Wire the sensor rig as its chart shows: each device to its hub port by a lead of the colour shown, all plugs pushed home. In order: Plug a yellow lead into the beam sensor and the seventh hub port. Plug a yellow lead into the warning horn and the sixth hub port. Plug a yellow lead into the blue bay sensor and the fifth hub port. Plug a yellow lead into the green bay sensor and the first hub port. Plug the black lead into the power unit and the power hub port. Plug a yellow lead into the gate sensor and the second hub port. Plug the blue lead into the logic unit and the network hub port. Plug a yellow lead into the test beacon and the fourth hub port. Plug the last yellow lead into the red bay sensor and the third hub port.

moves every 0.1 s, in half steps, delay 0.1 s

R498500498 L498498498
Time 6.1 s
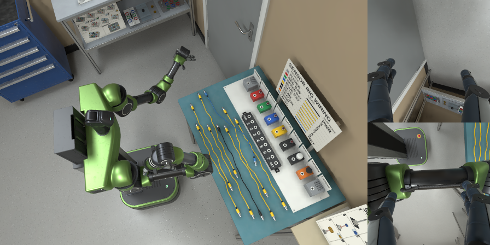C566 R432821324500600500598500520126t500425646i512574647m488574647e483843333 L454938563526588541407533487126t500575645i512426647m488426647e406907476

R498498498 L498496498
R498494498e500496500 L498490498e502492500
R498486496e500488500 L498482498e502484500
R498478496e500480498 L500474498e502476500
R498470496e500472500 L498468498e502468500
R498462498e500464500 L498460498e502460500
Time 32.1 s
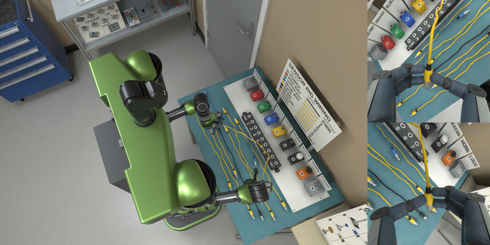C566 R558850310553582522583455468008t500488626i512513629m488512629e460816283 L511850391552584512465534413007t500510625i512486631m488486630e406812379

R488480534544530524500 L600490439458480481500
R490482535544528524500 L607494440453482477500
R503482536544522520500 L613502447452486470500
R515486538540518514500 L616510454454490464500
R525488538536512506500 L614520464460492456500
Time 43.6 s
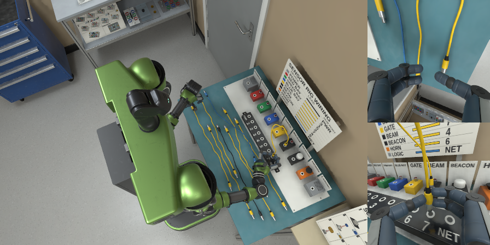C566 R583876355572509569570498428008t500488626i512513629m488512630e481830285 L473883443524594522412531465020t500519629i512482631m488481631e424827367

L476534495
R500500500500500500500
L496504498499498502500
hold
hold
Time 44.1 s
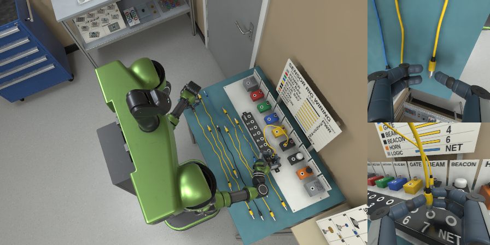C566 R584877355572509569569497428008t500488626i512513629m488512630e483830286 L469889442518597518411524460020t500519629i512482631m488481631e426827368

hold
hold
L498500499
hold
hold
L499500497
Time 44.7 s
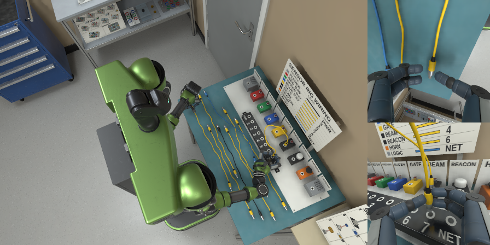C566 R584877355572509569569497428008t500488626i512513629m488512630e483830286 L469889442518597518411524460020t500519629i512482631m488481631e426827368

hold
hold
L498500499
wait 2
R499502497503500499500
R499506497
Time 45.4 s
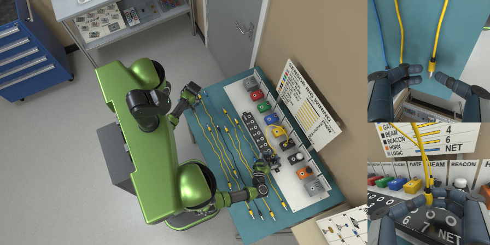C566 R584877355572509569569497428008t500488626i512513629m488512630e483830286 L469889442518597518411524460020t500519629i512482631m488481631e426827368

R499508497
R498510499
R498512499
R498512499i500487493m500487491
hold
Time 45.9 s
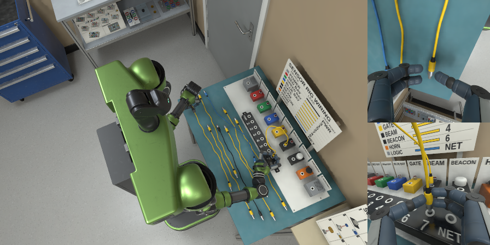C566 R584879355572508569569498428008t500488626i512513629m488512630e484830286 L469889442518597518411524460020t500519629i512482631m488481631e426827368

R498504499
hold
hold
R498500499
hold
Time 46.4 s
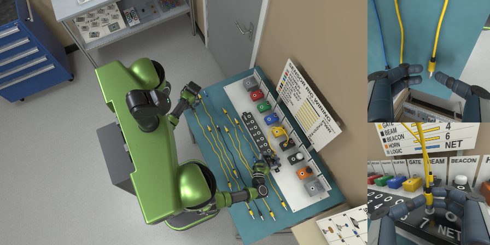C566 R584880355572508569569498428008t500488626i512513629m488512630e485830286 L469889442518597518411524460020t500519629i512482631m488481631e426827368

hold
hold
hold
hold
hold
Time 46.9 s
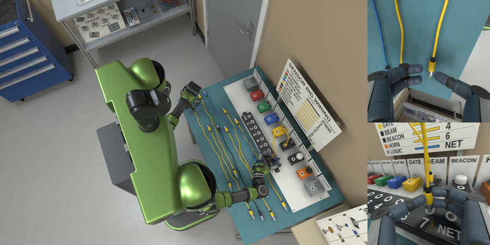C566 R584880355572508569569498428008t500488626i512513629m488512630e485830286 L469889442518597518411524460020t500519629i512482631m488481631e426827368

hold
hold
hold
hold
R498504499
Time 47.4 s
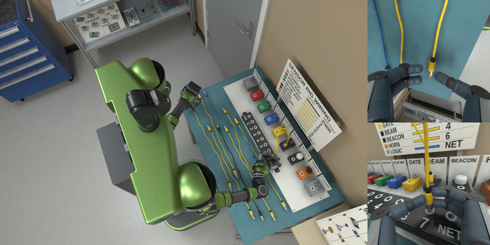C566 R584880355572508569569498428008t500488626i512513629m488512630e485830286 L469889442518597518411524460020t500519629i512482631m488481631e426827368

R498510499
R498514499
R498518499
R498518499
R498518499
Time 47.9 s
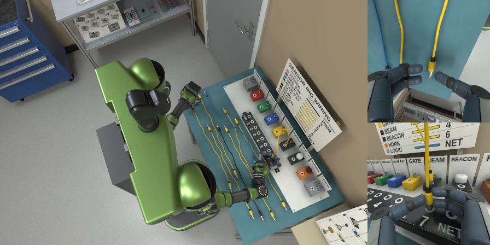C566 R584882355572508569570498428008t500488626i512513629m488512630e486830287 L469889442518597518411524460020t500519629i512482631m488481631e426827368

R498516499
hold
hold
hold
hold
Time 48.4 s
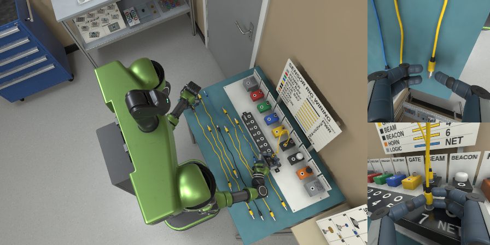C566 R584883355572508569570498428008t500488626i512513629m488512629e487830287 L469889442518597518411524460020t500519629i512482631m488481631e426827368

hold
hold
hold
hold
Rm500488493
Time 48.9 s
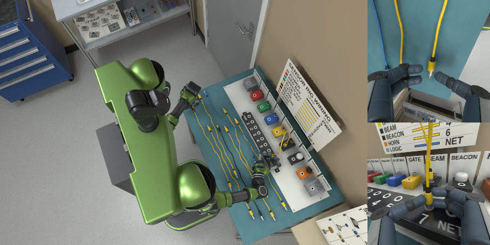C566 R584883355572508569570498428008t500488626i512513629m488512629e487830287 L469889442518597518411524460020t500519629i512482631m488481631e426827368

hold
hold
hold
hold
hold
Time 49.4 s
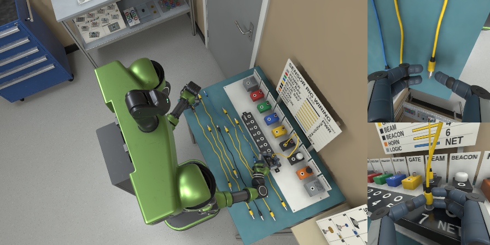C566 R584883355572508569570498428008t500488626i512513629m488512629e487830287 L469889442518597518411524460020t500519629i512482631m488481631e426827368

hold
hold
hold
hold
hold
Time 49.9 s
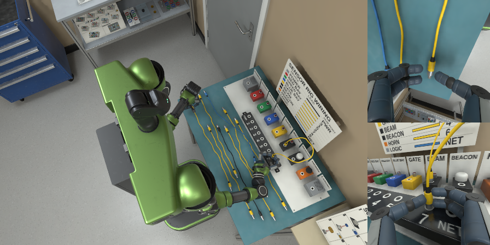C566 R584883355572508569570498428008t500488626i512513629m488512629e487830287 L469889442518597518411524460020t500519629i512482631m488481631e426827368

hold
hold
hold
R498502499t500509495i500492496m500492496
R496498498t500502499i500498499m500498499
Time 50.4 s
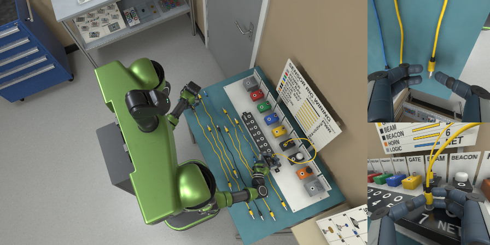C566 R584883355572508569570498428008t500488626i512513629m488512629e487830287 L469889442518597518411524460020t500519629i512482631m488481631e426827368

R492494493t500499500i500501500m500501500
R485492485t500497500i500502500m500502500
R472486473t500497499i500503499m500503499
R462478465t500498500i500503500m500503500
R453468457t500497501m500503500
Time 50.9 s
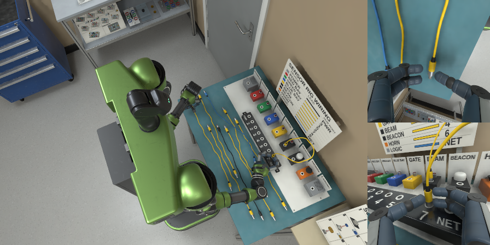C566 R582882353572508569569498428013t500485627i512515630m488515630e483830286 L469889442517597518411523460020t500519629i512482631m488481631e426827368

R447458450501498498500t500497502i500502501m500502501
R436446446493496497500t500497502m500502501
R429438445482492497500t500498502
R435438452467486495500
R451444462453480494500
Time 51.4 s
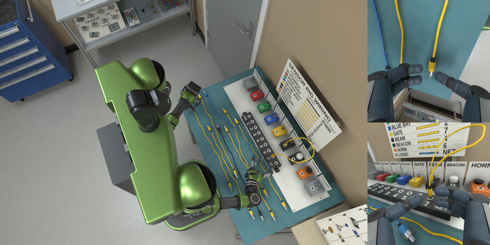C566 R570873343570510570571495430020t500481629i512518630m488518630e466829284 L469889442518597518411524460020t500519629i512482631m488481631e426827368

R472456473444476494500
R486466481440476495500
R487476484437478496500
R481484484436480498500
R467492480435482501500
